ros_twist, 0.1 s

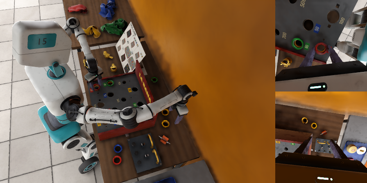R 519 -534 322, 0 0 -100, -35 -94 0, 80. L 301 43 141, 0 0 -100, -99 -17 0, 57. Base. Camera -45 -801 1400, 38 41 -83, 79 -61 6

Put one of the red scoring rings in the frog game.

right_twist: {linear: {x: 0.000, y: 0.000, z: 0.000}, angular: {x: 0.00, y: 0.00, z: 0.00}}
right_gripper: {position: 0.080}
left_twist: {linear: {x: 0.010, y: 0.003, z: -0.030}, angular: {x: 0.00, y: 0.00, z: 0.00}}
left_gripper: {position: 0.047}
cmd_vel: {linear: {x: 0.000, y: 0.000}, angular: {z: 0.00}}
